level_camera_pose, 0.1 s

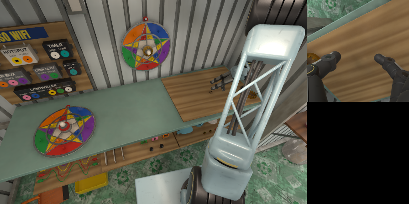R 494 617 654, -2 100 -1, -98 -1 19, 77, tips 0 -51 176, 30 124 157, 0 49 178, -30 125 157. Base. Camera 724, 0 75 66, 100 0 0
R624654413498600499402499519077t500500500i500500500m500500500r500500500 B500500500

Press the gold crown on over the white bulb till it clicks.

R642655417499600500402499518078r500499501
